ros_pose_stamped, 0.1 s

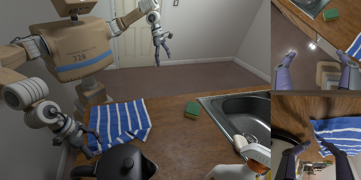R 575 -277 52, 32 40 -86, -79 61 -1, 28, tips 0 -23 146, 0 22 147. L 478 276 187, 42 5 -91, 10 -99 0, 119, tips 0 68 146, 0 -68 147. Camera 850 -376 540, -53 57 -63, 73 69 1
right_pose: {position: {x: 0.5753, y: -0.2774, z: 0.0520}, orientation: {x: -0.429, y: 0.864, z: 0.114, w: 0.240}}
right_gripper: {position: 0.0282}
right_thumb: {thumb_x: 0.0000, thumb_y: -0.0226, thumb_z: 0.1456}
right_index: {index_x: 0.0000, index_y: 0.0222, index_z: 0.1467}
left_pose: {position: {x: 0.4778, y: 0.2763, z: 0.1870}, orientation: {x: -0.975, y: -0.050, z: -0.216, w: 0.012}}
left_gripper: {position: 0.1188}
left_thumb: {thumb_x: 0.0000, thumb_y: 0.0678, thumb_z: 0.1462}
left_index: {index_x: 0.0000, index_y: -0.0676, index_z: 0.1466}

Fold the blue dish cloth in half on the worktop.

right_pose: {position: {x: 0.5776, y: -0.2757, z: 0.0397}, orientation: {x: -0.420, y: 0.865, z: 0.117, w: 0.248}}
right_gripper: {position: 0.0269}
right_thumb: {thumb_x: 0.0000, thumb_y: -0.0225, thumb_z: 0.1456}
right_index: {index_x: 0.0000, index_y: 0.0212, index_z: 0.1467}
left_pose: {position: {x: 0.4778, y: 0.2761, z: 0.1870}, orientation: {x: -0.975, y: -0.050, z: -0.216, w: 0.012}}
left_gripper: {position: 0.1182}
left_thumb: {thumb_x: 0.0000, thumb_y: 0.0677, thumb_z: 0.1462}
left_index: {index_x: 0.0000, index_y: -0.0671, index_z: 0.1463}
